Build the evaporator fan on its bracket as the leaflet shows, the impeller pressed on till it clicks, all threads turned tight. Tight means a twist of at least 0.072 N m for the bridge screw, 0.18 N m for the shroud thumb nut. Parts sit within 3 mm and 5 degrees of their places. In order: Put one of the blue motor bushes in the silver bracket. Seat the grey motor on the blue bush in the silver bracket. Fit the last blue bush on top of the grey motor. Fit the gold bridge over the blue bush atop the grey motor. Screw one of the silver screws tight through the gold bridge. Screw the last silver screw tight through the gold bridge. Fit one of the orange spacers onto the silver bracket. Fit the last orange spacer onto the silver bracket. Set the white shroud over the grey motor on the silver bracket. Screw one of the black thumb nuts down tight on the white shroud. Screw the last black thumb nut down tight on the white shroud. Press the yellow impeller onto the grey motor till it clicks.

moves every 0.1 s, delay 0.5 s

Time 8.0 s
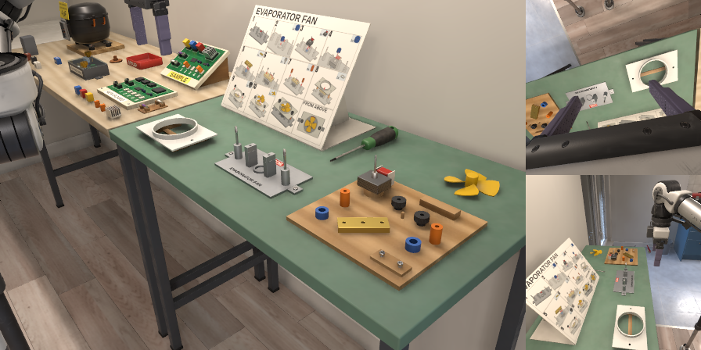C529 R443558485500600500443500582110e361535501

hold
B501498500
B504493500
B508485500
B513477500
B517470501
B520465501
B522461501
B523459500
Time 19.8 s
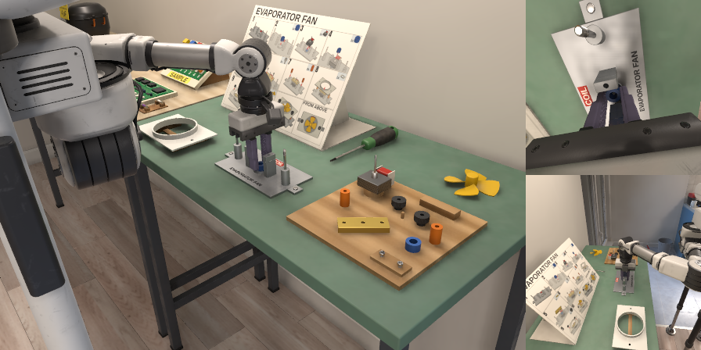C529 R493621474501600500422501438022e403560485

hold
hold
R500501500500500500511
hold
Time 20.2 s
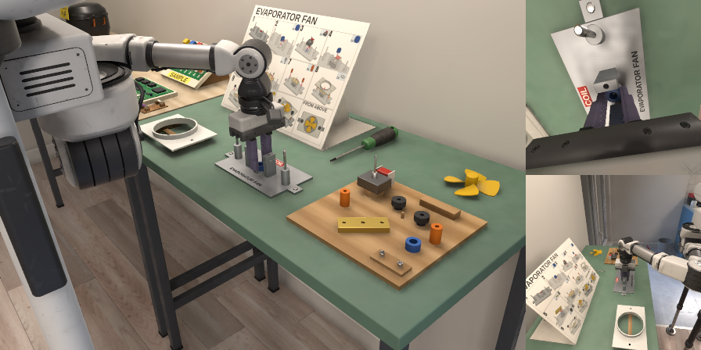C529 R493622474500600500422501438022e403560485

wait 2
R500500500
R500495500
R500488500
R503475499
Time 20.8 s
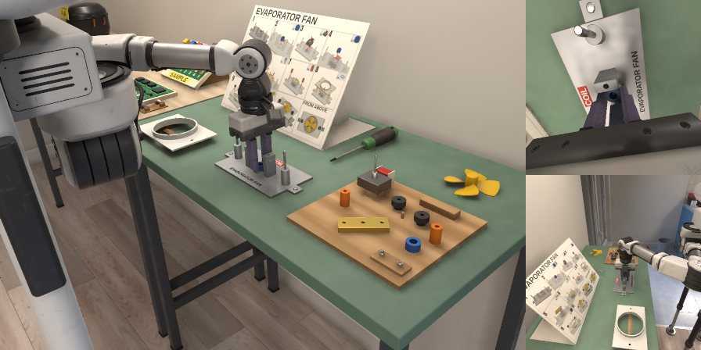C529 R493622474500600500422500438032e403560485

R508463497499500501540
R520459491500500501540
R532462485500500500540
R543472480500500500540
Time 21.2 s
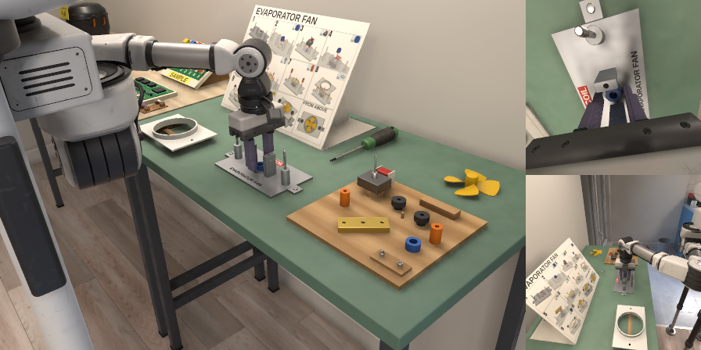C529 R493620474500600500422501438033e403559484

R549483477500500500540
R552491475500500500529
R553495475
R553496476
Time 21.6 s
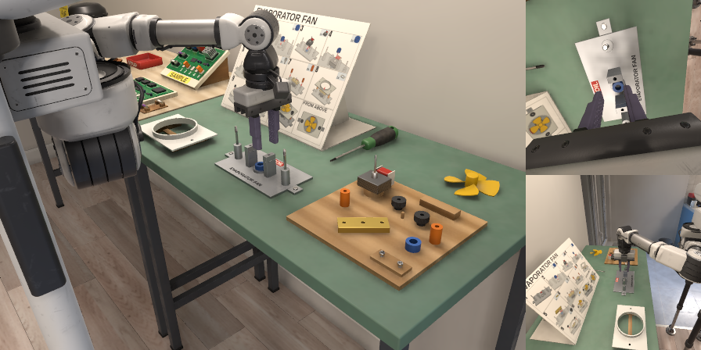C529 R500604470500600500422500438033e411550486

R553498476
R552499476
R550500476
R541504481
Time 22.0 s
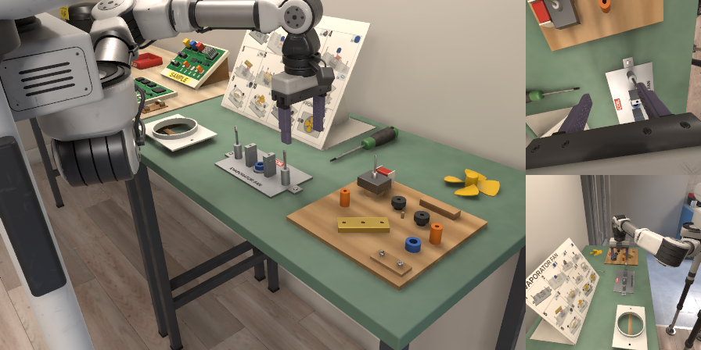C529 R520599460499600500422500438075e435545488

R530508486
R516507493
hold
R500501500
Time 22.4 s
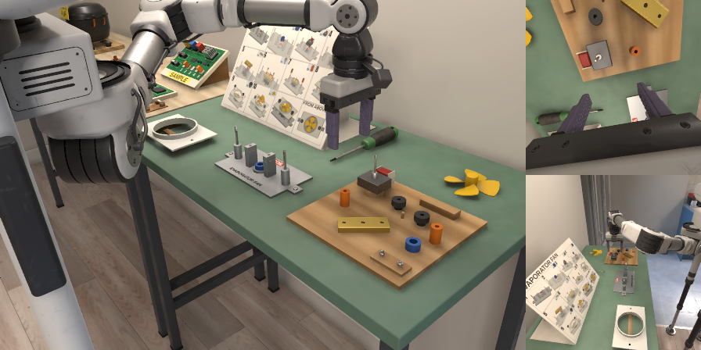C529 R541598449499600500422500438075e458543485

hold
hold
R500505501
R501511502
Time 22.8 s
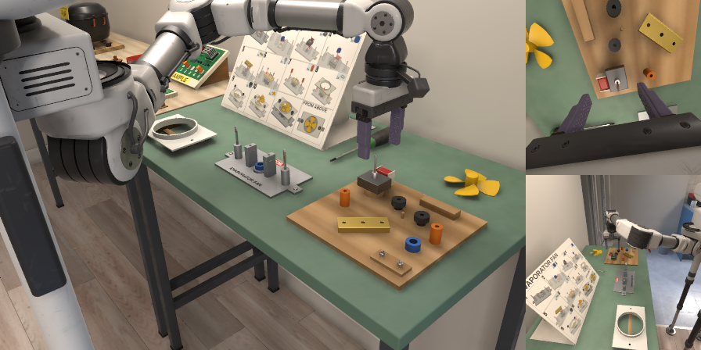C529 R549601445500600500422500438075e467544483

R501520501
R500526500
R499529500
R500527500
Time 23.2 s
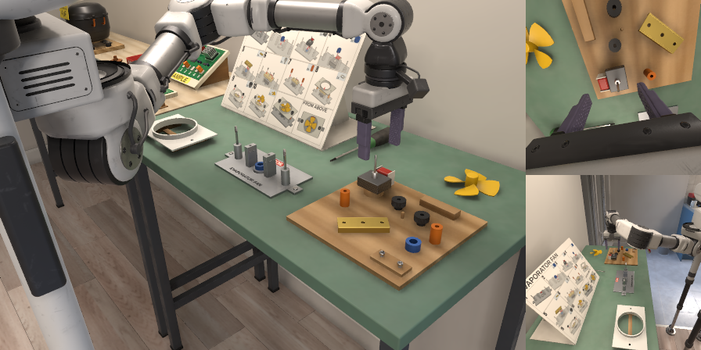C529 R549601445500600500422500438075e467544483

R500522500
R500517500
R500510500
hold
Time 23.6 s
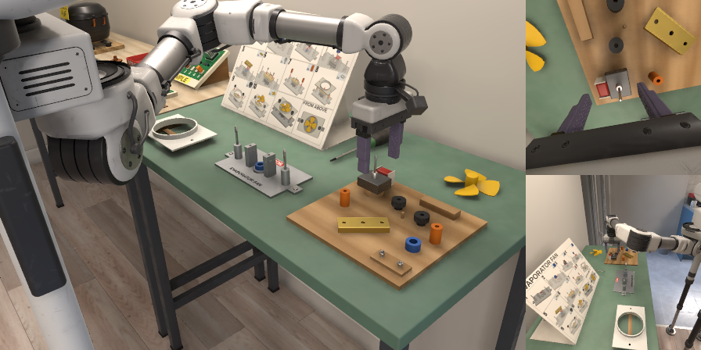C529 R549611445500600500422500438075e467549484

hold
R500500500500500500478
hold
hold
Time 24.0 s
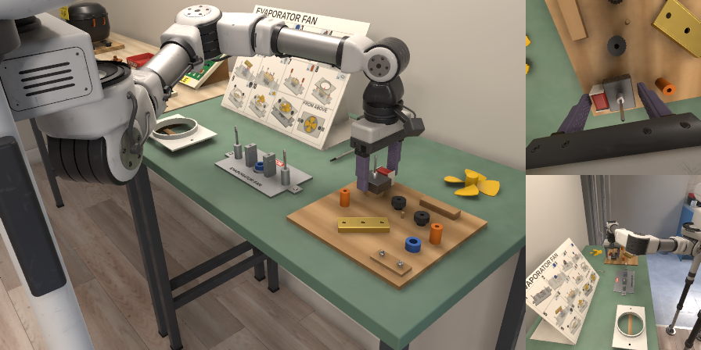C529 R549618445500600500422500438075e468552485

hold
hold
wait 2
R500500500500500500492
hold
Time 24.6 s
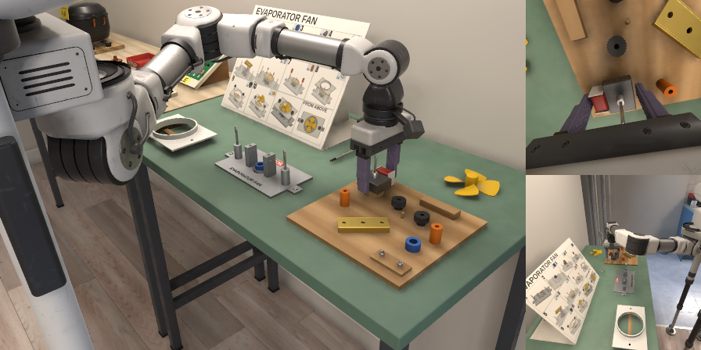C529 R549618445500600500422500438060e468552485

hold
R500492500
R498484501
R489477506
R477475512
R464477518
R455479523
R450481525
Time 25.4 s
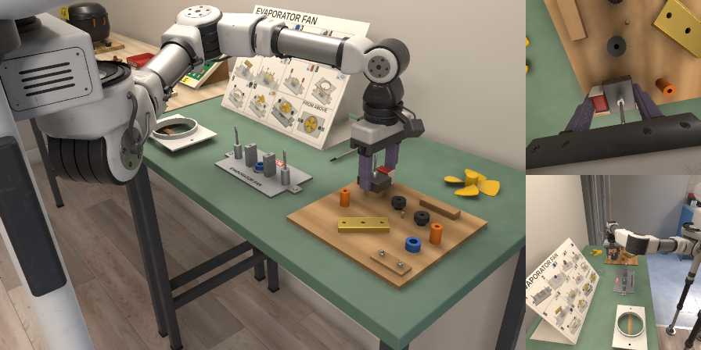C529 R549616445500600500422500438059e468551485

R449482526
R448483526
R448484526
R448487526
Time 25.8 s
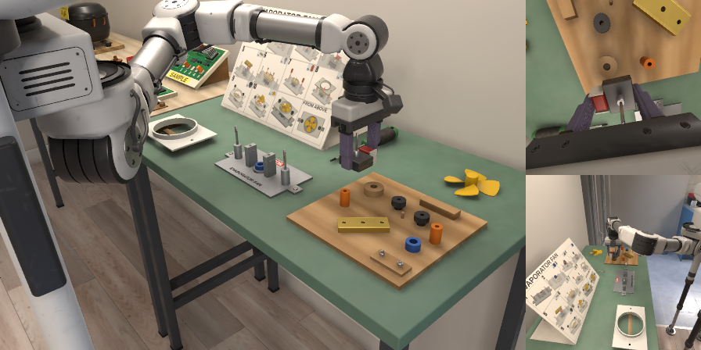C529 R536607452500600500422500438059e452546487

R448492526
R454503523
R463515519
R477523512
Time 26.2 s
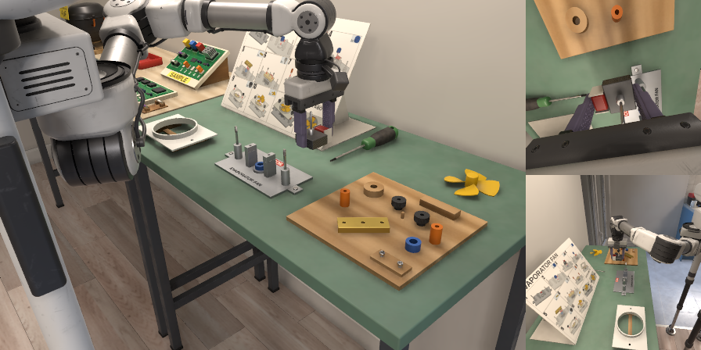C529 R516600464500600500422501438059e428545488

R489525506
R497516501
R500506500
hold
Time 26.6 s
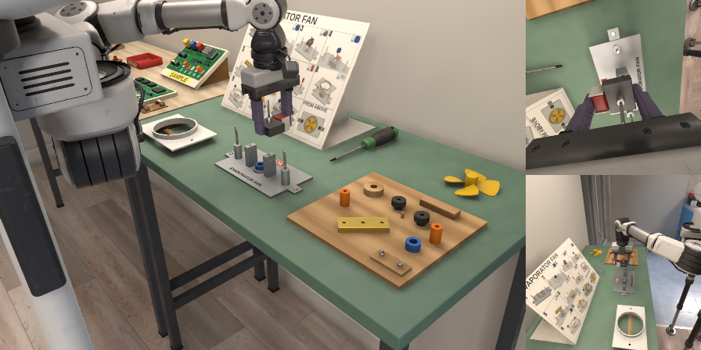C529 R497601474500600500422500438059e407548484

hold
R500499500
R500501500
R500502500
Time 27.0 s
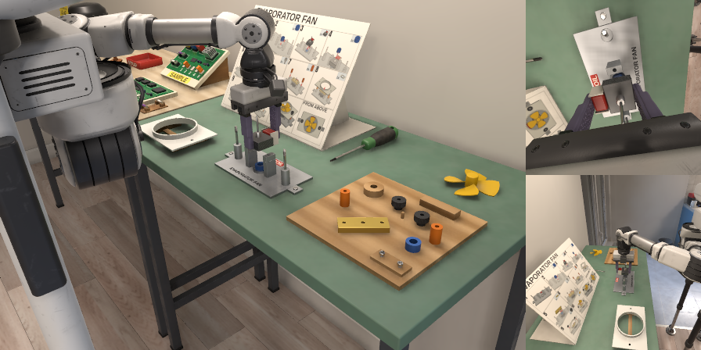C529 R495608476500600500422500438059e405552484

R500503500
R500503499
R500504499
R500504500
R500504500
R500504500
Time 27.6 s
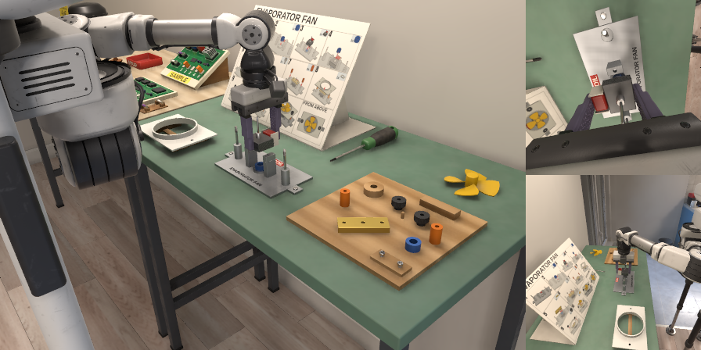C529 R495609476500600500422500438059e405553484

R500505500
R500505500
R500505500
R500504499
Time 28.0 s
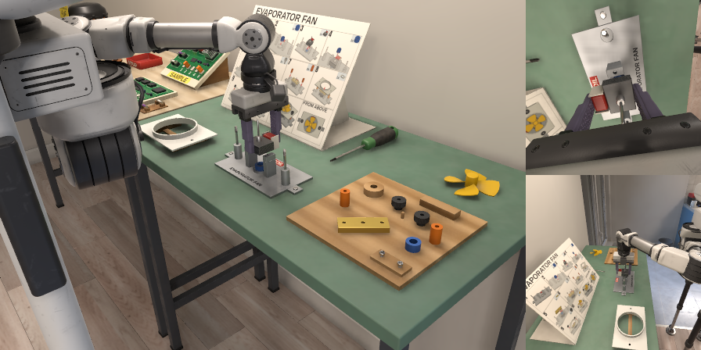C529 R495611476500600500422500438059e405553484

R500504499
R500504500
R500505500
R500505500
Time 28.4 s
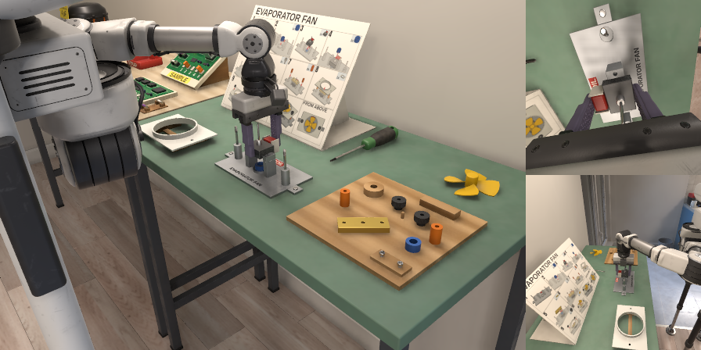C529 R495613476500600500422500438059e405555484

R500504500
R500504500
R500504500
R500505500
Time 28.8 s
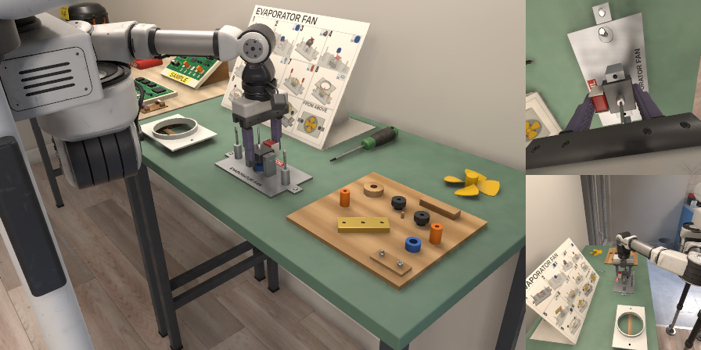C529 R495615475500600500422500438059e405556485

R500505500
hold
R500501500
hold
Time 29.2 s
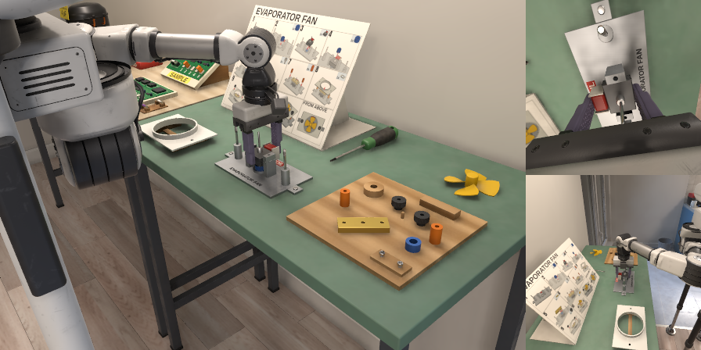C529 R495618475500600500422500438059e405557485

hold
R500501500500500500510
hold
hold
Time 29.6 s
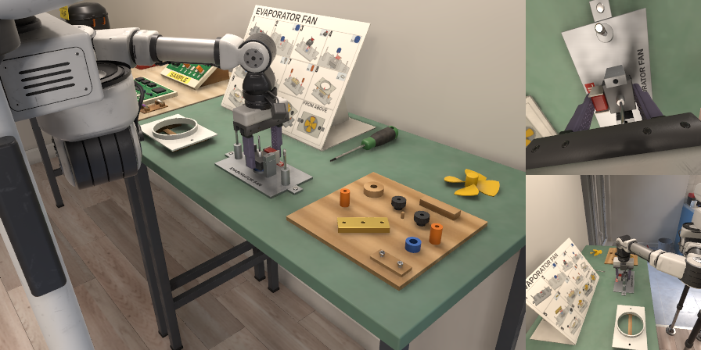C529 R495619476500600500422500438059e405557485

hold
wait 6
R500496500
R500489500
R500480500
